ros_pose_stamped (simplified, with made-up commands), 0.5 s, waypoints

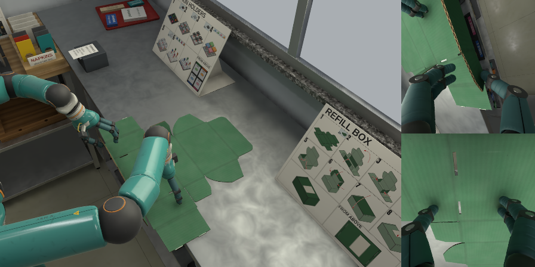R 601 -118 18, 8 1 -100, -1 100 1, 112, tips 0 -65 145, 12 64 146, -12 64 147. L 503 134 60, 40 -22 -89, -80 40 -45, 46, tips 0 32 145, 12 -31 146, -12 -31 146. Base. Camera 333 -738 948, 37 59 -72, 84 -54 0
right_pose: {position: {x: 0.6013, y: -0.1177, z: 0.0184}, orientation: {x: -0.005, y: 0.999, z: 0.004, w: 0.038}}
right_gripper: {position: 0.1124}
right_thumb: {thumb_x: 0.0000, thumb_y: -0.0653, thumb_z: 0.1454}
right_index: {index_x: 0.0115, index_y: 0.0640, index_z: 0.1462}
right_middle: {middle_x: -0.0115, middle_y: 0.0643, middle_z: 0.1465}
left_pose: {position: {x: 0.5026, y: 0.1345, z: 0.0600}, orientation: {x: -0.511, y: 0.827, z: -0.203, w: 0.116}}
left_gripper: {position: 0.0456}
left_thumb: {thumb_x: 0.0000, thumb_y: 0.0320, thumb_z: 0.1451}
left_index: {index_x: 0.0115, index_y: -0.0309, index_z: 0.1464}
left_middle: {middle_x: -0.0115, middle_y: -0.0306, middle_z: 0.1464}
base: {forward: 0.0000, left: 0.0000, turn_left: 0.000}

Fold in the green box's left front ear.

right_pose: {position: {x: 0.6008, y: -0.1181, z: 0.0006}, orientation: {x: -0.005, y: 0.999, z: -0.003, w: 0.037}}
right_gripper: {position: 0.1115}
right_thumb: {thumb_x: 0.0000, thumb_y: -0.0622, thumb_z: 0.1471}
right_index: {index_x: 0.0115, index_y: 0.0683, index_z: 0.1471}
right_middle: {middle_x: -0.0115, middle_y: 0.0644, middle_z: 0.1465}
left_pose: {position: {x: 0.5466, y: 0.0935, z: 0.0569}, orientation: {x: -0.152, y: 0.968, z: -0.192, w: 0.063}}
left_gripper: {position: 0.0462}
left_thumb: {thumb_x: 0.0000, thumb_y: 0.0323, thumb_z: 0.1453}
left_index: {index_x: 0.0115, index_y: -0.0312, index_z: 0.1464}
left_middle: {middle_x: -0.0115, middle_y: -0.0302, middle_z: 0.1463}
